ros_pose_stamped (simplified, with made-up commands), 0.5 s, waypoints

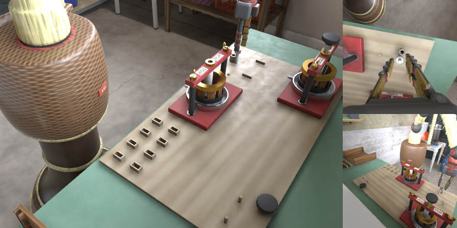R 627 353 864, -1 0 -100, 17 99 0, 37. Camera 663 -780 1530, -19 70 -69, 96 26 0
pose: {position: {x: 0.6273, y: 0.3534, z: 0.8645}, orientation: {x: -0.085, y: -0.996, z: 0.002, w: 0.004}}
gripper: {position: 0.0373}

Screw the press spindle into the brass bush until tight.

pose: {position: {x: 0.6273, y: 0.3533, z: 0.8405}, orientation: {x: -0.085, y: -0.996, z: 0.001, w: 0.003}}
gripper: {position: 0.0163}
